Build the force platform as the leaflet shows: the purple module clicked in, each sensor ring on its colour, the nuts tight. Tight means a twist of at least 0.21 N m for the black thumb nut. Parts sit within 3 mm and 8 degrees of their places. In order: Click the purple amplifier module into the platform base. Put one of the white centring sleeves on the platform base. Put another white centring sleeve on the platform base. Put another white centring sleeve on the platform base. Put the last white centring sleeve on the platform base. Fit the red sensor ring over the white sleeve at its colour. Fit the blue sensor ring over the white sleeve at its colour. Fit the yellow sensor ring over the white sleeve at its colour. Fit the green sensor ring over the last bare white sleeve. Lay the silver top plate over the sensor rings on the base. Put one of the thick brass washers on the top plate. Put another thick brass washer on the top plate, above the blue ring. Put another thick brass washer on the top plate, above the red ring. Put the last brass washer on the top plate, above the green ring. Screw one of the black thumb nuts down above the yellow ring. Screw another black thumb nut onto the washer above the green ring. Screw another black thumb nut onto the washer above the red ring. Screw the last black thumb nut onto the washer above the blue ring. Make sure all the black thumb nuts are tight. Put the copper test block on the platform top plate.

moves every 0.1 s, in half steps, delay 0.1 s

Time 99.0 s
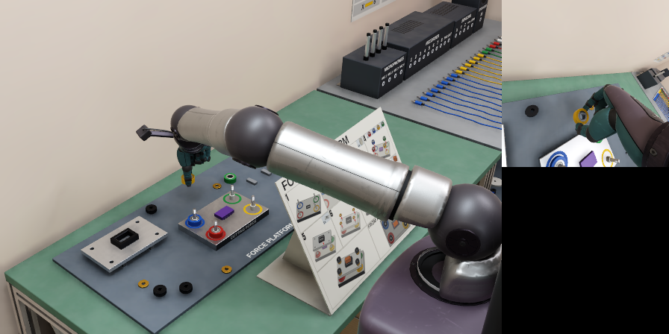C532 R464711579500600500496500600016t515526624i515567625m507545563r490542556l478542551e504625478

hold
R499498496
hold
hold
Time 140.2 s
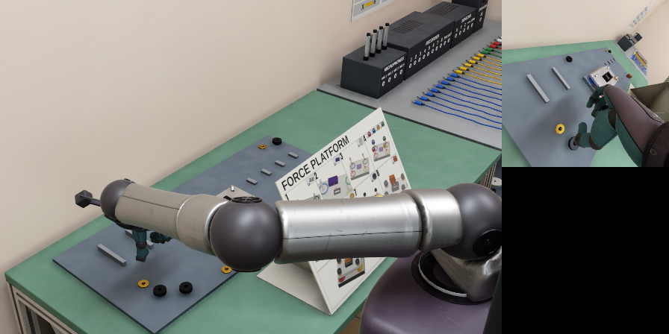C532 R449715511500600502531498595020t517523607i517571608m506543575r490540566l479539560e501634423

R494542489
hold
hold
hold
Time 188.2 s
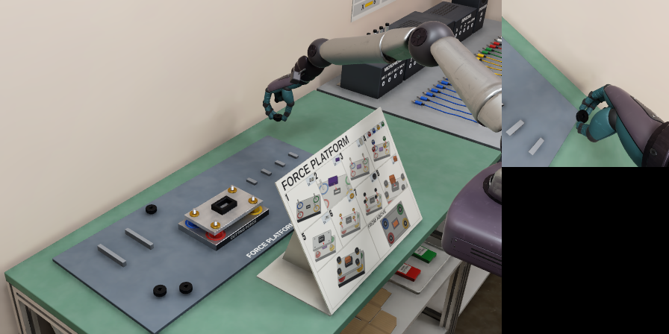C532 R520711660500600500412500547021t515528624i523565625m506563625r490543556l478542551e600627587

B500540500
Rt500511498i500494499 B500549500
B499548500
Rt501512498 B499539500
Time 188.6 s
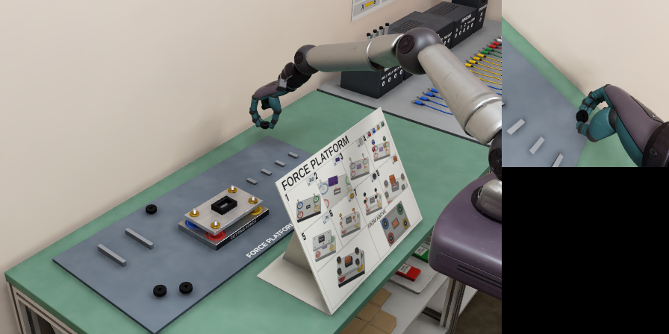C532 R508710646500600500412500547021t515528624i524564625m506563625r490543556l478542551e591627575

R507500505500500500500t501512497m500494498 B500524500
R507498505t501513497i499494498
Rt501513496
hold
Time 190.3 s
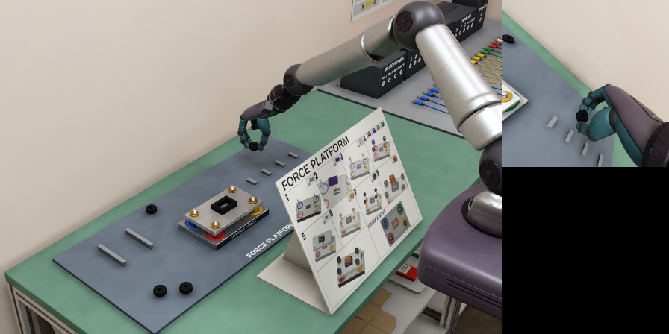C532 R503710615500600500415500553020t514529624i524564625m506563625r490543556l478542551e583605558

R502500326500512500500
R501500334500512500500
R501502361500512500500
R503506391500510498500
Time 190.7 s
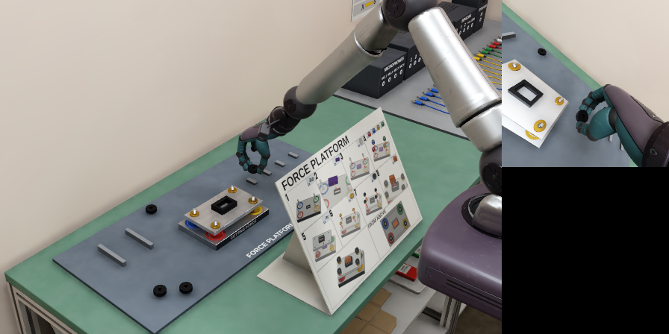C532 R503711590500600501418499558020t515528624i523564625m506563625r490543556l478542551e573590541

R503506433
hold
R502500488
hold
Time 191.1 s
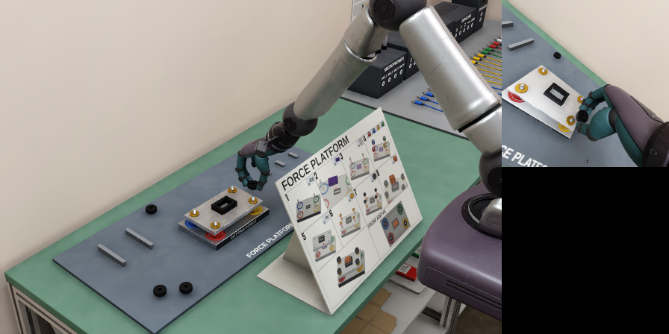C532 R503712573500600501421500562020t515528624i523564625m506563625r490543556l478542551e565586529

R502498498
hold
hold
R501502496
R501506494
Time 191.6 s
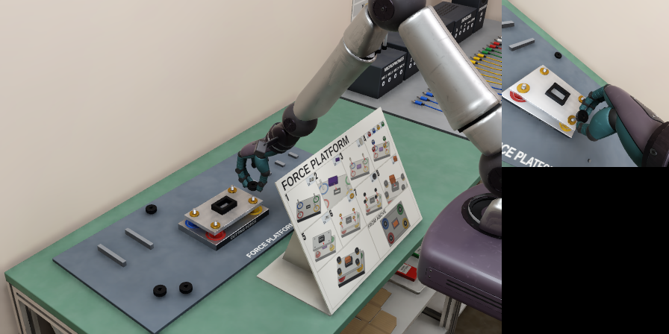C532 R503712573500600500421500562020t515528624i523564625m506563625r490543556l478542551e565586528

R503510490
R503510492
R503512494
R504512497
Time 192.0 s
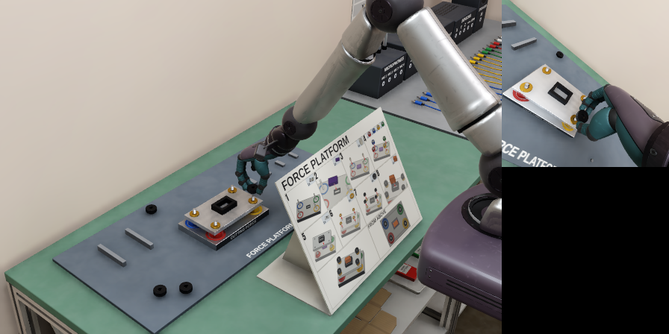C532 R503713572500600500421500562020t515528624i523564625m506563625r490543556l478542551e564587528

R502514498
R502514500
R502512500
R502512500
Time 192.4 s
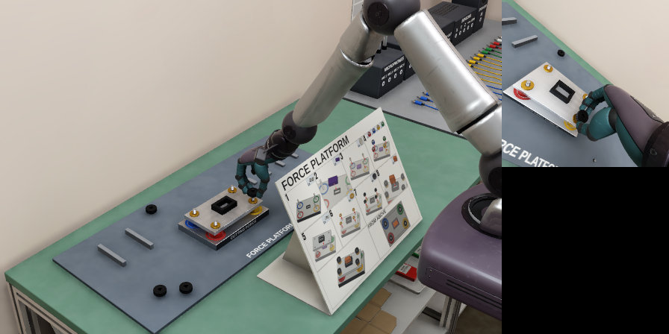C532 R503716571501600500421500562020t515528624i523564625m506563625r490543556l478542551e563588529

R502512500
R502512500
hold
hold
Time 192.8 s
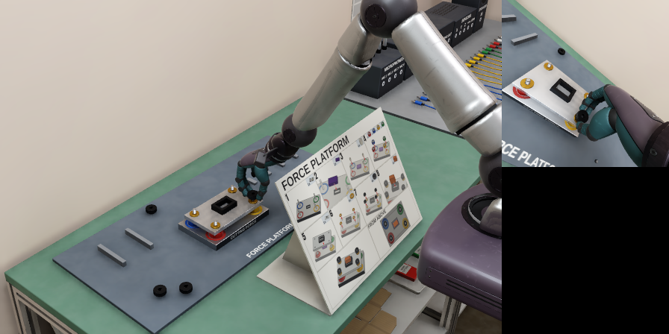C532 R503717572501600501421500562020t515528624i523564625m506563625r490543556l478542551e562590529

hold
R504502497500528500500
R504502497498556500500
R503502495500578500500
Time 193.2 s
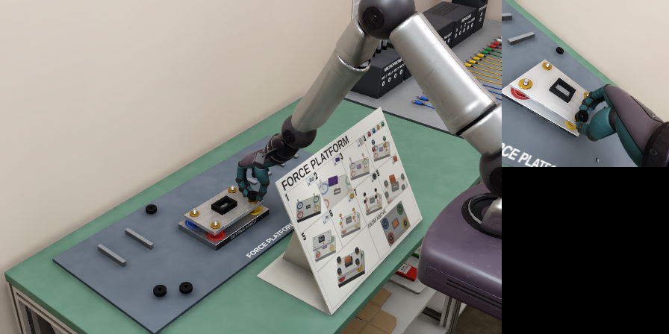C532 R503718572500600500423500564020t515529624i523564625m506563625r490543556l478542551e561590528

R503502495500588500500
R501500496500592500500
R502500498502600500500e393652270
R500498498502610500500t500512496
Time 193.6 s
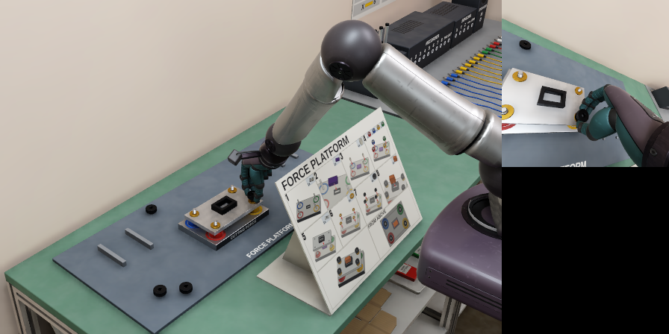C532 R503718572501600499464502593020t516529624i524565625m506563625r490543556l478542551e542597500

R497496496502620500500
R497496496504626499500e459674411
R497498496504628499500
R499498496504628497500
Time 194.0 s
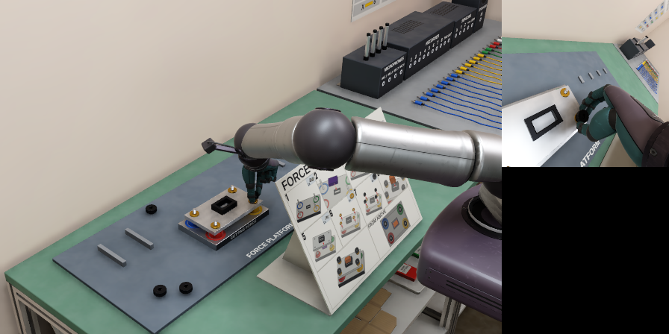C532 R503718572499600498526502596020t514529624i523564625m506563625r490543556l478542551e531624473

R501498496502608498500
R502498498502572498500
R504498497
hold
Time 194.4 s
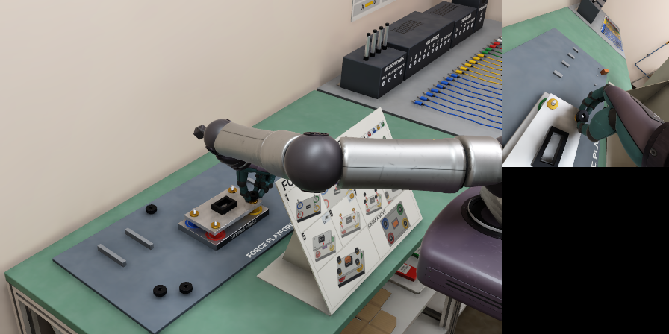C532 R503718571500600500572500569020t514529624i524565625m506564625r490543556l478542551e528637478

hold
hold
hold
R508498513t501506499i499496499m500497499
R511498525t499500500i500500501m500500501
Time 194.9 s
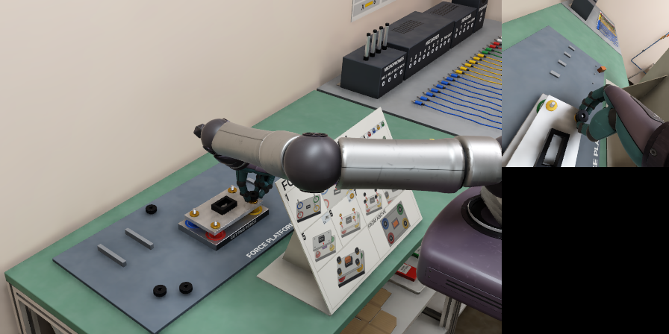C532 R503718571500600500574500567020t514529624i524565625m506564625r490543556l478542551e528638479

R514498530t500498500i500502500m500502500
R517498532t501498499i500506500m500505500
R514500528t503498500i500508500m500509500r500499502l500499501
R513500524t504501499i500506500m500507500r500496503l501497503
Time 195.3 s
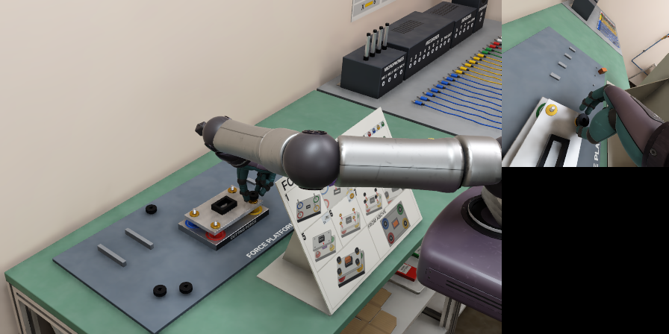C532 R503718574500600500574500567032t511519625i523567625m506565625r490543556l478542551e528638481

R513500520t504505500r500499505l500499504
R513498518t504508499r500499504l501499506
R514498516t503510499r500501505l501499505
R516498514t501512499r500499505
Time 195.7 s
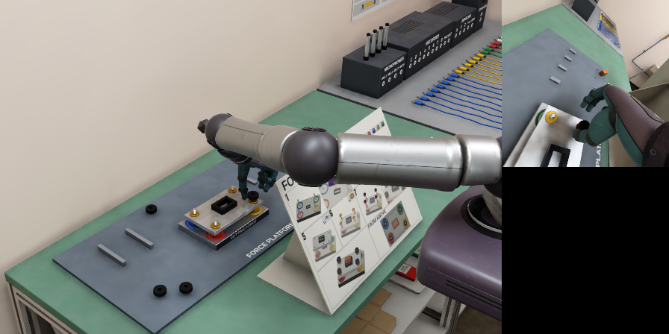C532 R504718577500600500574500567045t516513625i523572625m506572625r490541560l478540555e528638484

R520498511t499513499l500500502
R521498509t497512499r500500502
R523498507t495511499r500500501l500500501
R521500503t493507499
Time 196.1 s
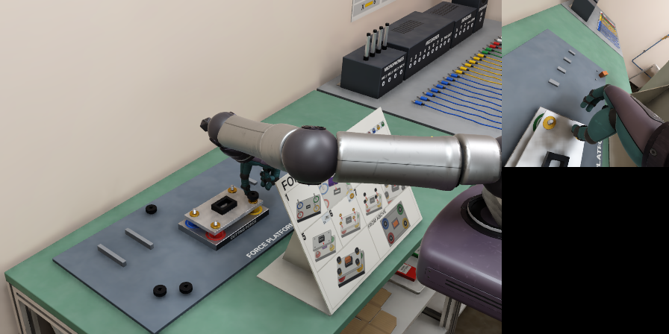C532 R506718579500600500575500567035t521522624i523572625m506572625r490540565l478539559e528638485

R520500499t491505499
R520500495t491502499
R517500492t492497500
R513500490t494494500
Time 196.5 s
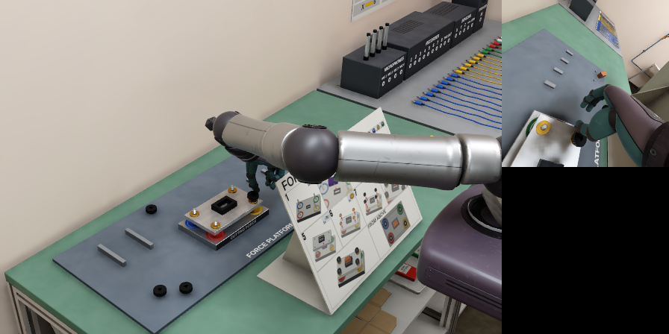C532 R509718580500600500575500566027t516530623i523572625m506572625r490540566l478539560e528637484

R513500490t495492501
R511500488t496490501e500506486
R508500487t497489502
R506500485t498488502
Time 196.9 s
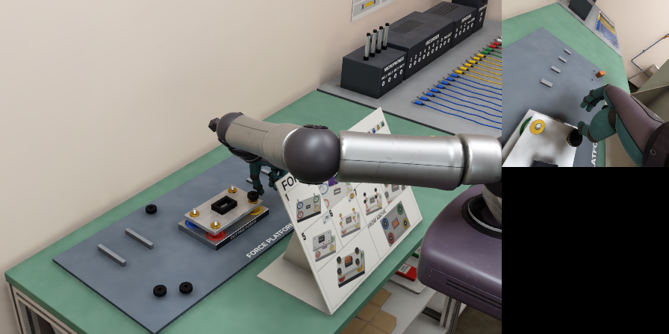C532 R510718578500600500575500567028t513529623i523572625m506572625r490540566l478539560e528636482

R502500484t499487502
R500502482t501487501
R496502482t502486501
R492502485t504486501
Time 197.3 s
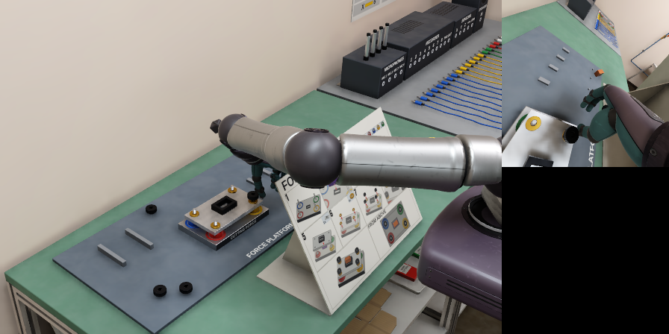C532 R512718576500600500575500567032t510525624i523572625m506572625r490540566l478539560e528637480

R490500487t505488501
R488500489t507491501
R489498491t508495501
R489498495t508499500
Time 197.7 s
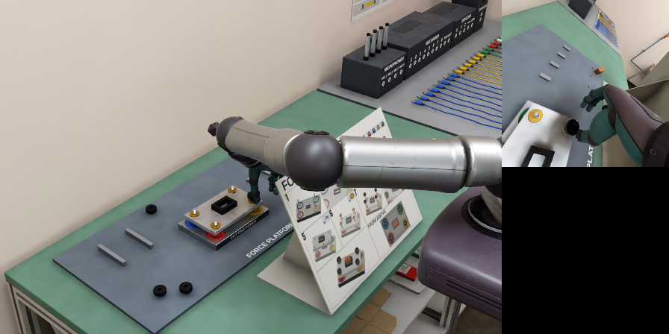C532 R510718574500600500574500567044t510514624i523572625m506572625r490540566l478539560e528637478

R490498497t507502500
R490498499t505505500
R488498502t504507500
R489498506t504508500
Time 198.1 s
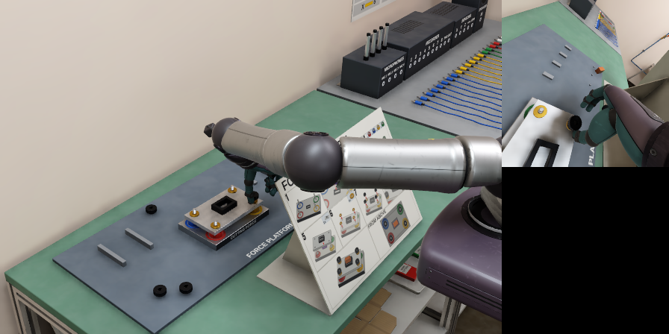C532 R508718573500600500574500567046t516512625i523572625m506572625r490540566l478539560e528637478

R491498507t504508500
R491498511t503509499
R494498513t503509499
R496498515t503510499
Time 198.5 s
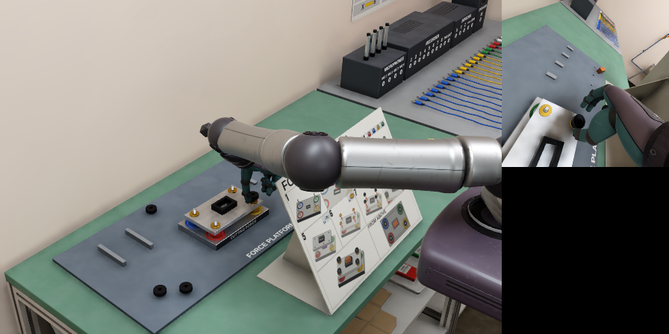C532 R506718573500600500574500567043t516515625i523572625m506572625r490540566l478539560e528638479

R498498516t503511499
R500498518
R504498518t502512498
R507498519t501513498
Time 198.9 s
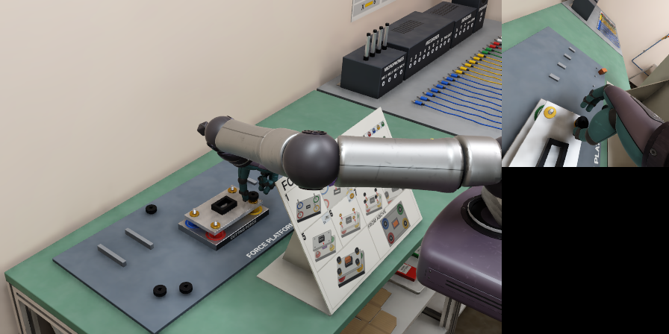C532 R504718574500600500574500567041t516516625i523572625m506572625r490540566l478539560e528638481

R510498517
R514498516t498512498
R516498514t496511498
R518498512t494510498
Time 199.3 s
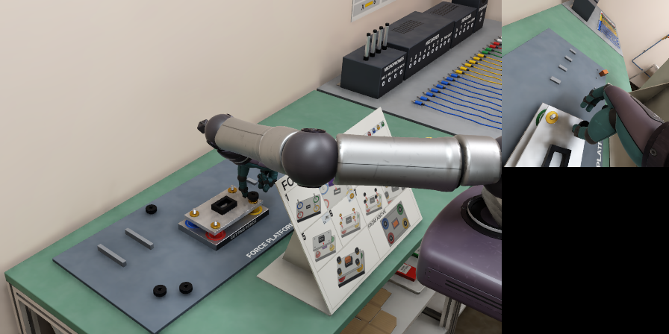C532 R504718577500600500574500567038t520520624i523572625m506572625r490540566l478539560e528638484

R519498509t493508499
R519500505t493504500
R521500503t492502500
R520500501t491500500
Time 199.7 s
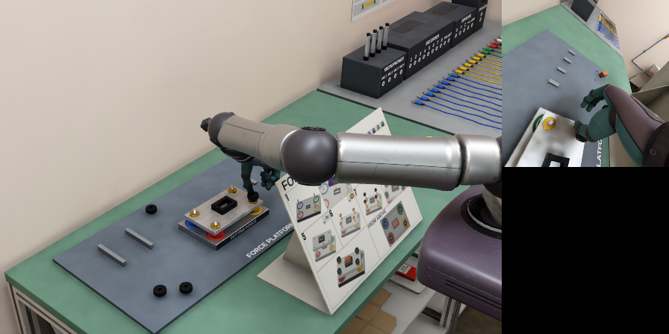C532 R506718579500600500575500567030t520528624i523572625m506572625r490540566l478539560e528638484

R518500498t491496500
R518500496t492494500
R515500492t493492500
R513500490t495490501
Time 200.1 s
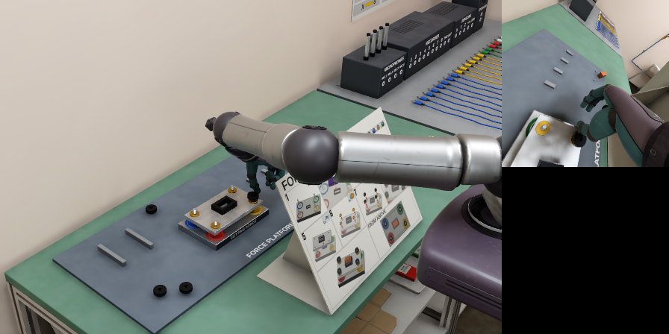C532 R509718580500600500575500566028t514530623i523572625m506572625r490540566l478539560e528637484

R512500488t496489501
R510502486t497488501
R506502483t498487501
R503502481t499487501
